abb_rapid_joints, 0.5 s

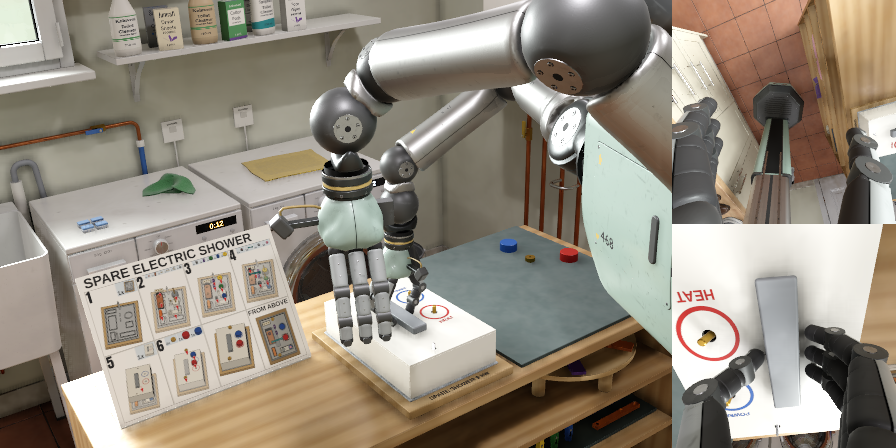R joints 32 100 -63 110 -55 -1 78, 321 -555 118, 5 2 -100, 92 40 5, 41, tips 0 -30 144, 23 29 147, 0 29 147, -23 30 147. L joints 138 3 -116 94 -63 46 -89, 484 -28 439, 0 0 -100, 0 -100 0, 126, tips 0 76 145, 23 -74 147, 0 -74 147, -23 -74 147. Torso joints 909. Base. Camera 604 825 903, -11 -92 -38, -99 15 -6
T_ROB_R: MoveAbsJ [31.7,100.0,-62.9,109.6,-55.2,-1.2,78.0], vmax, fine, tool0;
T_ROB_R: g_MoveTo 41.2;
T_ROB_R: Set_thumb [0.0,-29.7,144.3];
T_ROB_R: Set_index [23.0,29.5,146.9];
T_ROB_R: Set_middle [0.0,29.2,146.6];
T_ROB_R: Set_ring [-23.0,29.6,146.8];
T_ROB_L: MoveAbsJ [137.8,3.1,-116.3,94.0,-63.2,46.0,-89.3], vmax, fine, tool0;
T_ROB_L: g_MoveTo 126.1;
T_ROB_L: Set_thumb [0.0,75.8,144.9];
T_ROB_L: Set_index [23.0,-74.1,146.5];
T_ROB_L: Set_middle [0.0,-74.1,146.5];
T_ROB_L: Set_ring [-23.0,-74.1,146.5];
Set_torso [908.5];
Set_base [0.0,0.0,0.0];

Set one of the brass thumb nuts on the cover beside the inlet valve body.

T_ROB_R: MoveAbsJ [33.0,109.1,-64.1,108.6,-54.7,7.2,78.5], vmax, fine, tool0;
T_ROB_R: g_MoveTo 23.9;
T_ROB_R: Set_thumb [0.0,-23.1,142.4];
T_ROB_R: Set_index [23.0,22.9,145.9];
T_ROB_R: Set_middle [0.0,23.6,145.6];
T_ROB_R: Set_ring [-23.0,22.9,145.8];
T_ROB_L: MoveAbsJ [137.9,3.1,-116.3,94.0,-63.2,46.1,-89.3], vmax, fine, tool0;
